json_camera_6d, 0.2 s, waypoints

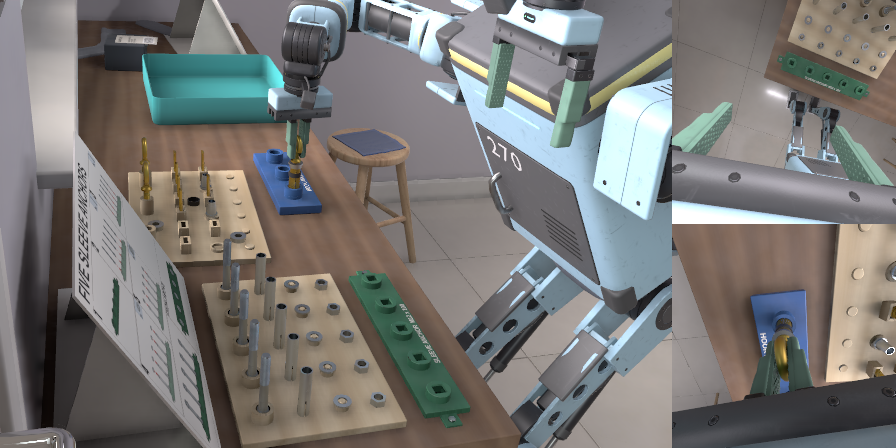R -76 -140 1464, -9 88 47, -91 12 -39, 10. L 210 -119 838, -9 88 47, -41 -46 79, 110. Base. Camera 689, 9 -88 -47
{"right": {"position": [-0.076, -0.140, 1.464], "rotation": [0.400, 0.467, -0.788, -0.912, 0.116, -0.394], "gripper": 0.010}, "left": {"position": [0.210, -0.119, 0.838], "rotation": [-0.908, 0.121, -0.401, -0.409, -0.463, 0.786], "gripper": 0.110}, "base": [0.000, 0.000, 0.000]}

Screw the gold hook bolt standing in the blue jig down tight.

{"right": {"position": [-0.075, -0.140, 1.464], "rotation": [0.737, 0.379, -0.560, -0.670, 0.295, -0.681], "gripper": 0.050}, "left": {"position": [0.210, -0.119, 0.838], "rotation": [-0.908, 0.121, -0.401, -0.409, -0.463, 0.786], "gripper": 0.110}, "base": [0.000, 0.000, 0.000]}
